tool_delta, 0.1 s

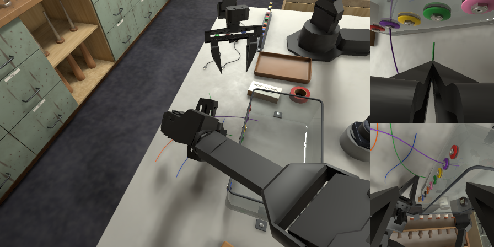R 103 406 496, 3 75 -66, 100 -4 0, 66. L 59 509 353, 55 74 38, -26 59 -77, 0. Camera 561, -6 79 61, 100 8 0

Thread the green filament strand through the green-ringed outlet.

R500500500 L506500503500500499500
